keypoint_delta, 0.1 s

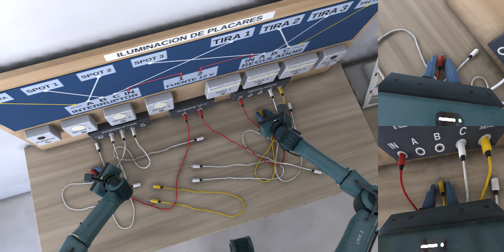R 290 1253 402, -27 70 66, 92 0 38, 24. L -340 1253 173, -62 70 35, 49 -1 87, 23. Base. Camera 1269, 0 96 27, 100 0 0

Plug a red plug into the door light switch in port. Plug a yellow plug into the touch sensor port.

R500500500522500509478500491 L500500501489500478511500518 B500500500
